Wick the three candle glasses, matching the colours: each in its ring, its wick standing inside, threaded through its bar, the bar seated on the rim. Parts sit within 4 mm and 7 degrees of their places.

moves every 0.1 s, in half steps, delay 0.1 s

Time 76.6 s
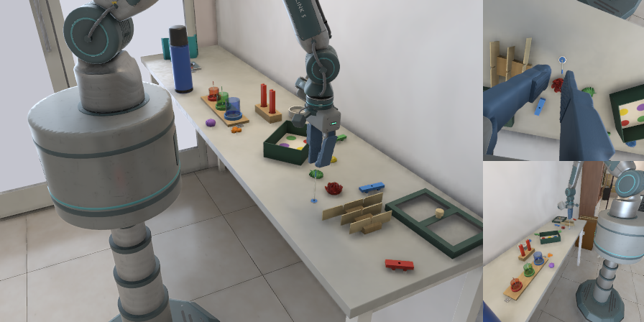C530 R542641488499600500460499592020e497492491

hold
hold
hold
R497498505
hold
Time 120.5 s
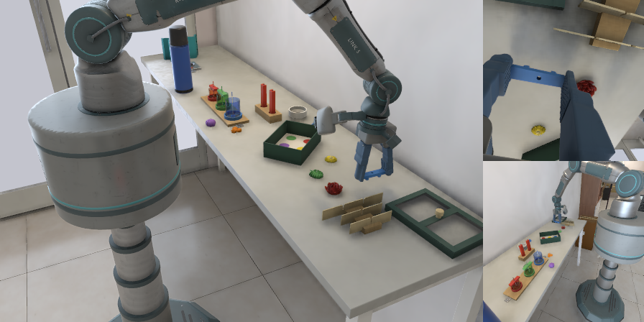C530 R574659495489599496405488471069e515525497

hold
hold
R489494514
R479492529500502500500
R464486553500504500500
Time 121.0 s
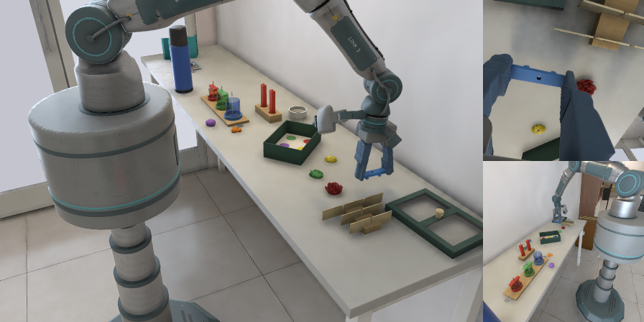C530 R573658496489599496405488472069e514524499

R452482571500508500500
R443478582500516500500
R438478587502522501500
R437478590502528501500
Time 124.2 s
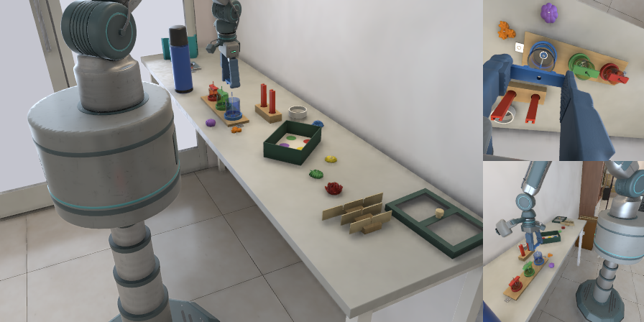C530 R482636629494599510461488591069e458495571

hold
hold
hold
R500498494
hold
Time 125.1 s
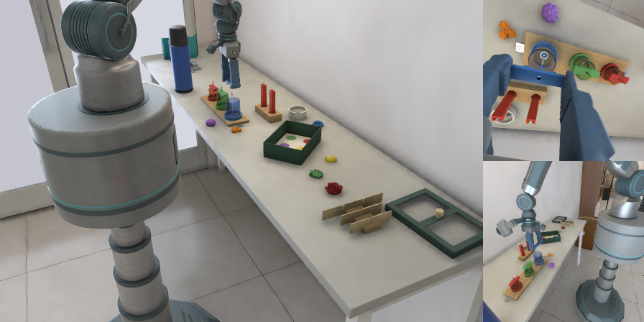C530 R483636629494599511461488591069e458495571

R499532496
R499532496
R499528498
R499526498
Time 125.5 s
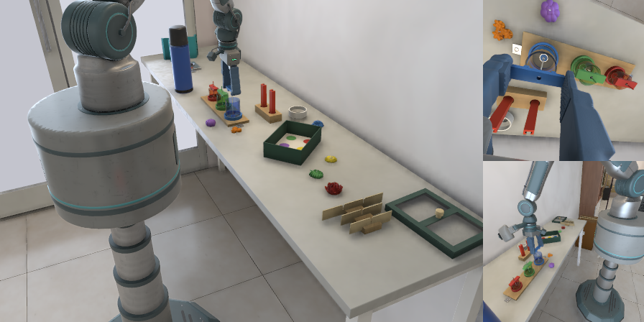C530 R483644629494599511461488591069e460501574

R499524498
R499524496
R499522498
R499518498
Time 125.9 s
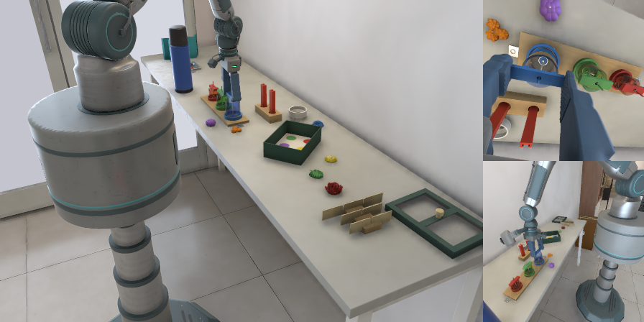C530 R483650629494599511461488591069e461505576

R499510498
R497502497
hold
hold
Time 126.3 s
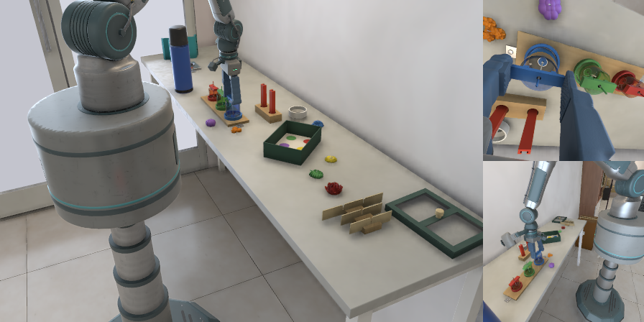C530 R483651629495599511461488591069e461506577

R499498498
R499498498500500500510
R499498498500500500508
hold
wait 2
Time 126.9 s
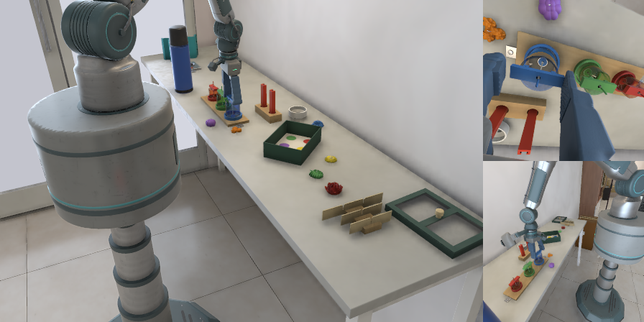C530 R483651629494599510461488591077e462506577

hold
R498492499
R498484501
R496470501
R498450499498500499500
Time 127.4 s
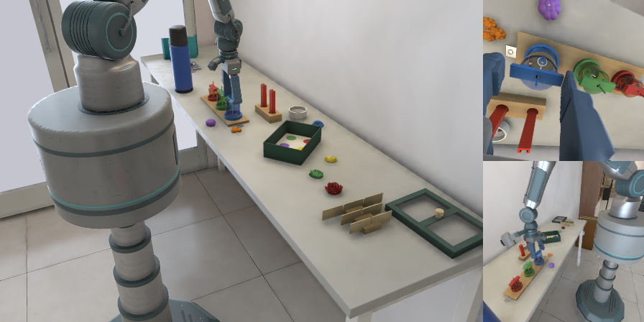C530 R483650629494599511461488591077e461504576

R499434496495500497500
R499422496492500494500
R499426496488500493500
R501442496486500494500
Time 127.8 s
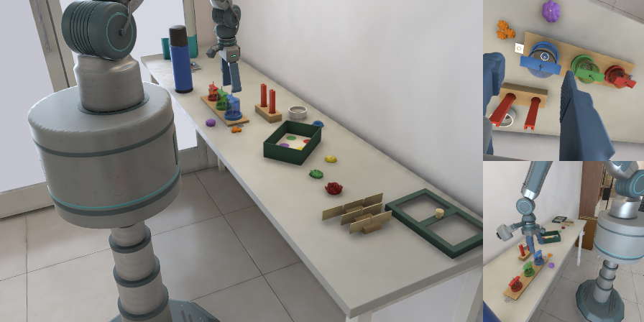C530 R482636629497600506461493592077e456495572

R503464495488500495500
hold
hold
hold
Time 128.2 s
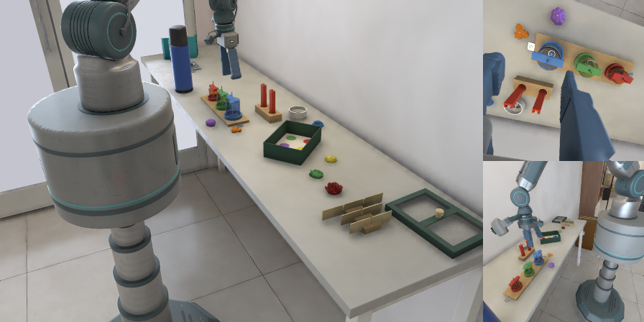C530 R483630629500600500461500592077e454494572

hold
hold
R498496499
hold
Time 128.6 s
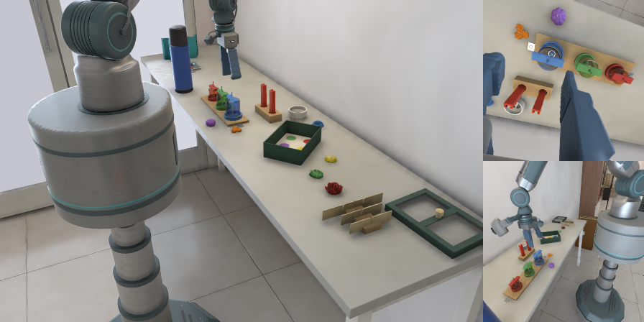C530 R483630629500600500461500592077e454494572

hold
hold
hold
hold
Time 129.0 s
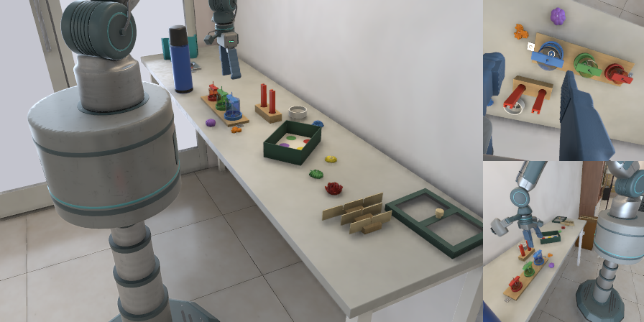C530 R483630629500600500461500592077e454494572

done
